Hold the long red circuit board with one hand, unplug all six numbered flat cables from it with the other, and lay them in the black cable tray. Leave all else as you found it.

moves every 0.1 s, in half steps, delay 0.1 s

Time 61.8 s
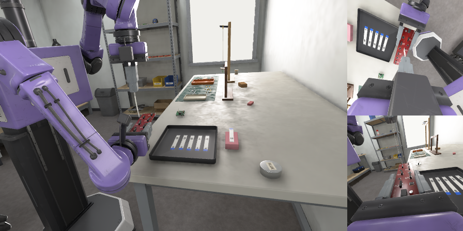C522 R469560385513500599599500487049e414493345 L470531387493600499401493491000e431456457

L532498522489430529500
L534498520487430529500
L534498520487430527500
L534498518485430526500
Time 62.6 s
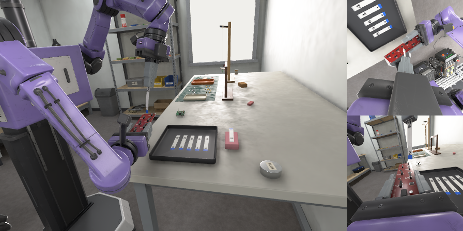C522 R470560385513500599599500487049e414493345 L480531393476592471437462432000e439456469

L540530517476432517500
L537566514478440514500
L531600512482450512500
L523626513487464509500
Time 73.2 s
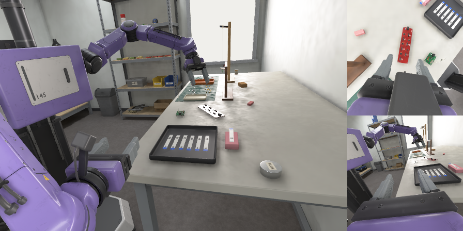C522 R465553348513500599599500487066e404497325 L530552481520580443405500468066e442481532

done
